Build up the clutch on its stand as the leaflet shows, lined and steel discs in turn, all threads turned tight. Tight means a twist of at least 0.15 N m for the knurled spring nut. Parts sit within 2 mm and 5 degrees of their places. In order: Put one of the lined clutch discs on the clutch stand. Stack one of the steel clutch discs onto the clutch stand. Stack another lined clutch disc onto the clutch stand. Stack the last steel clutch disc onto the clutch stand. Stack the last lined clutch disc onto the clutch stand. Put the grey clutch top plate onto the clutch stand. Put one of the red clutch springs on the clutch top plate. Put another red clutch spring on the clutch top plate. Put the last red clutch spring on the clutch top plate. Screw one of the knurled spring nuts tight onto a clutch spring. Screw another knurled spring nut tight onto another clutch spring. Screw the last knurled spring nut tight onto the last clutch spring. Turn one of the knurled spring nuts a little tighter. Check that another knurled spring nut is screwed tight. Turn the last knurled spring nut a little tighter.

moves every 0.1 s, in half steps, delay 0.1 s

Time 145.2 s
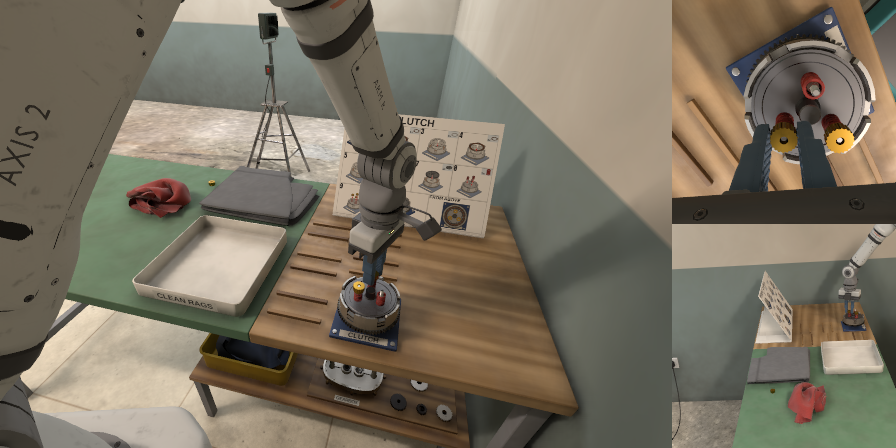C535 R517606358500600500432500427020e476478314

R502502499502612499500
R502502499502614499500
R500502500502614499500
R500502500502606499500
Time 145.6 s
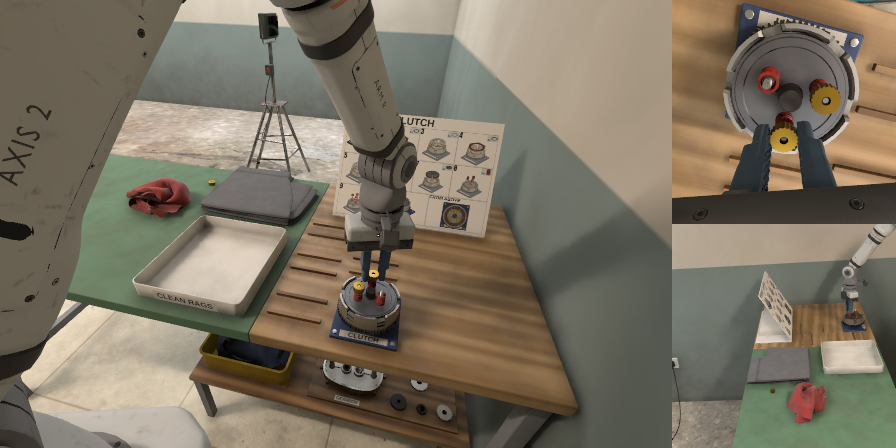C535 R517606358500600500400500501020e476478313

R500502500500566500500
R500502500500524500500
hold
hold
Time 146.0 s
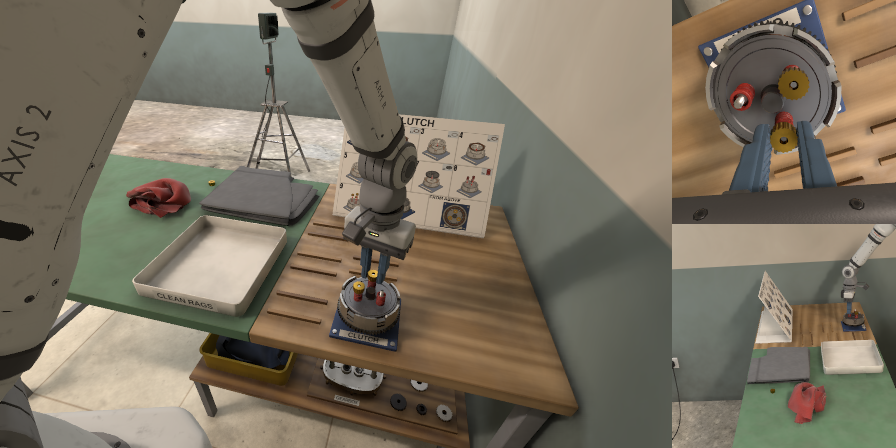C535 R517606358500600500413500549020e476478313

R500502500500500500510
R500502500500500500507
hold
hold
R499502498500492500500
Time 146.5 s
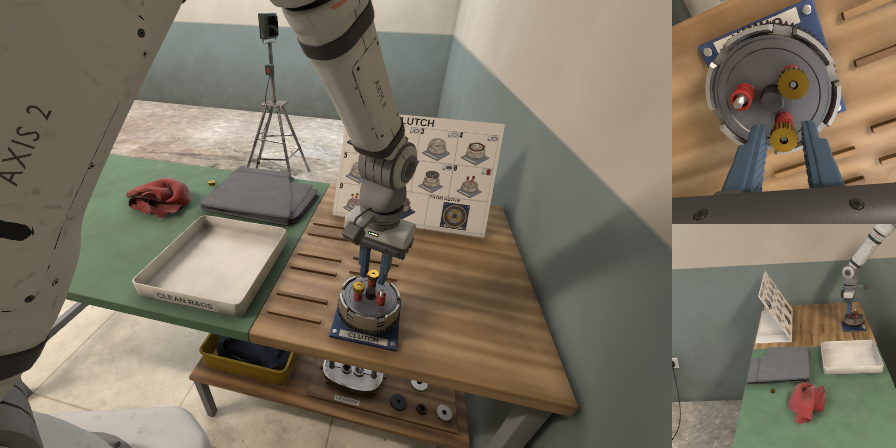C535 R517606358500600500413500550027e476478313

R499502498500454500500
R500500500500412500500
R500500500500392500500
R500502500500388500500
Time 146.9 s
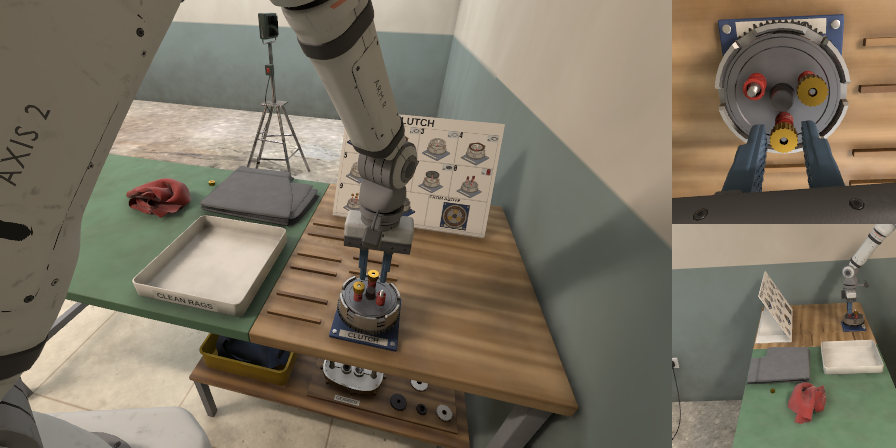C535 R517606358500600500400500509027e476478313

R500502500500386500500
R500502500500386500500
R500502500499388498500
R500502500499388498500
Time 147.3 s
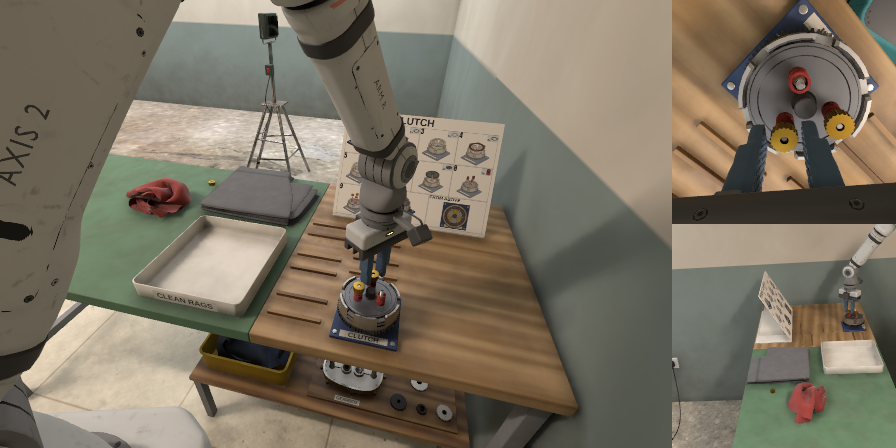C535 R517606358500600500427500432027e476478313

R500502500500386500500
R500502500500386500500
R500502500500386500500
R500502500500388500500
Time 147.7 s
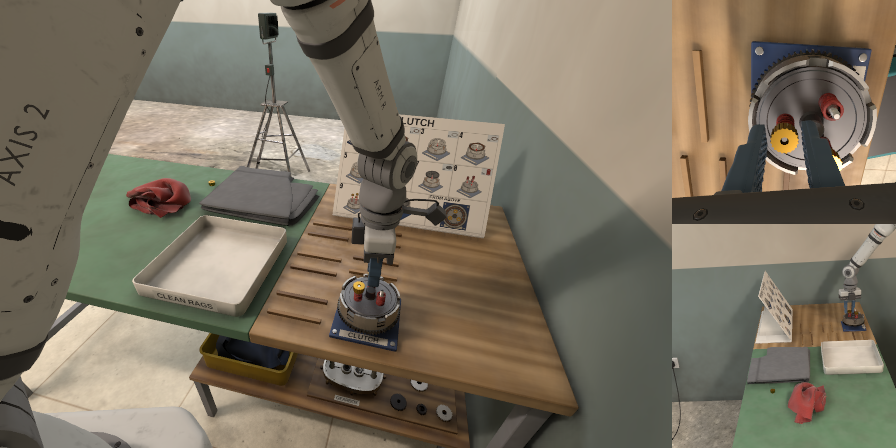C535 R517606358500600500502500400027e476478313

R500502500499388498500
R500502500499386498500
R500502500497386499500
R500502500498388501500
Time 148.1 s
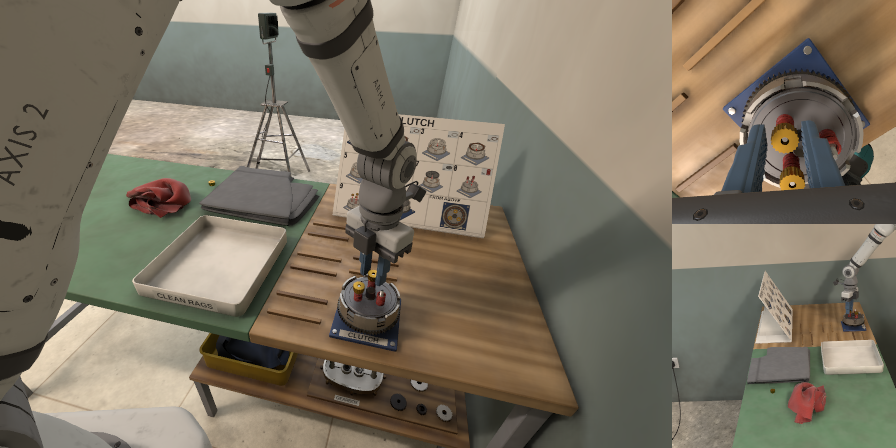C535 R517606358500600500576500434027e476478313

R500502500500388500500
R500502500500386500500
R500502500499386498500
R500502500499386498500
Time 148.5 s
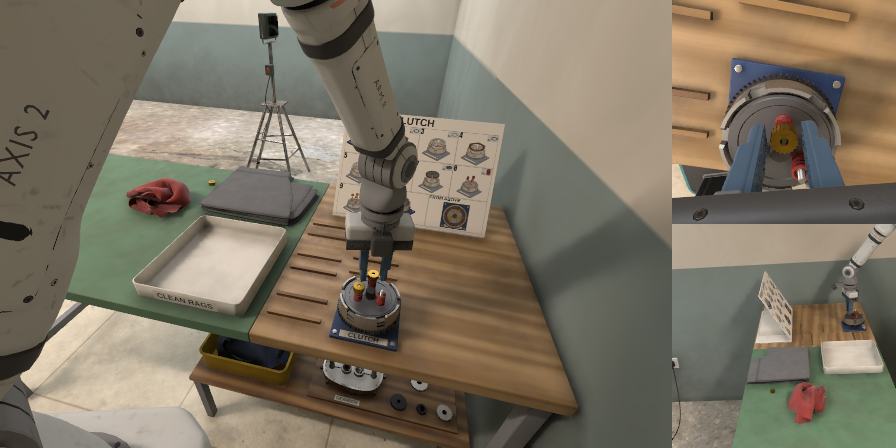C535 R517606358500600500599500512027e476478313

R499502498500386500500
R500502500500388500500
R502502499500388500500
R500502500499386498500
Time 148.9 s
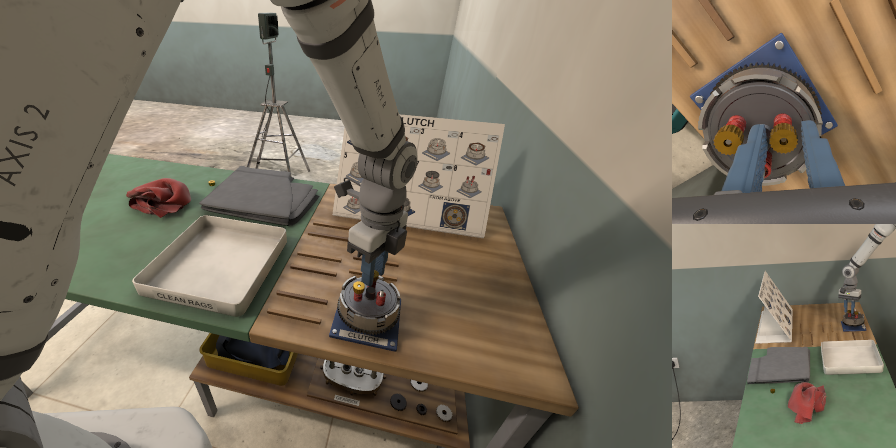C535 R517606358500600500558500582027e476478313

R500502500499386498500
R500502500500388500500
R500502500500388500500
R500502500500394500500
